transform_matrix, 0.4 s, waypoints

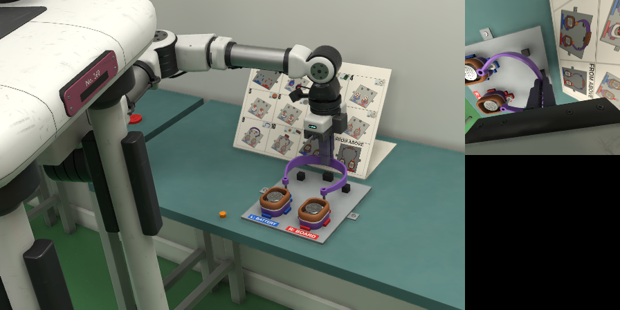R 603 -382 801, -1 0 -100, 95 -33 -1, 4. Base. Camera -642 -601 1546, 82 29 -49, 27 -96 -10
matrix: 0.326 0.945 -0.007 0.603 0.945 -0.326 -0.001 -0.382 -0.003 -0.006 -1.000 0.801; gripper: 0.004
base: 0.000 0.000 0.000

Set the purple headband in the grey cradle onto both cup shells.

matrix: 0.326 0.945 -0.007 0.603 0.945 -0.326 -0.001 -0.382 -0.004 -0.007 -1.000 0.790; gripper: 0.000
